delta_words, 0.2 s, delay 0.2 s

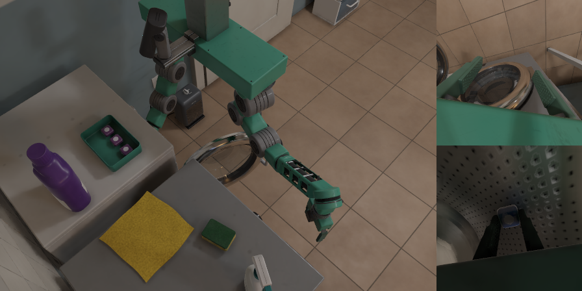R -567 1820 830, -33 92 -22, 78 39 48, 36. L 323 1389 522, 0 100 0, 24 0 -97, 104. Base. Camera 2053, -2 84 54, 100 3 0

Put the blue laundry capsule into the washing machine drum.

R right 0 tipaway 0 open 16 B500500500
